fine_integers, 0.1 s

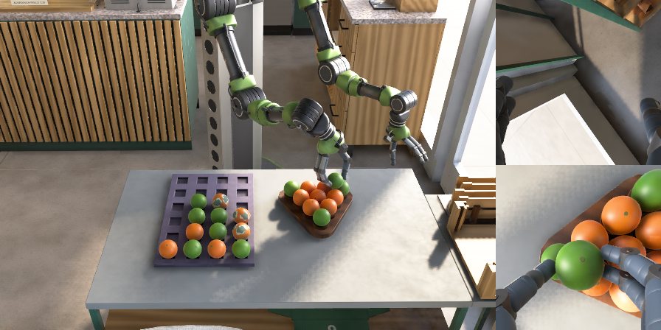R 721 -233 858, 34 -6 -94, -18 -98 0, 45, tips 0 -31 145, 12 31 147, -12 31 147. L 687 222 704, 57 0 -82, -82 0 -57, 126, tips 0 75 145, 12 -74 147, -12 -74 147. Camera 1500 -1181 1781, -64 50 -59, 62 79 -1
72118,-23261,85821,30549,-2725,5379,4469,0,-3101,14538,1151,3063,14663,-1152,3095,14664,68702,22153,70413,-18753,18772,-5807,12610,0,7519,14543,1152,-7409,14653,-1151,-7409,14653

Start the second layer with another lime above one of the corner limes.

72102,-23249,85875,30545,-2725,5383,3022,0,-2801,14438,1151,2763,14563,-1151,2795,14564,68702,22137,70413,-18748,18771,-5798,12610,0,7519,14543,1152,-7410,14652,-1152,-7410,14652
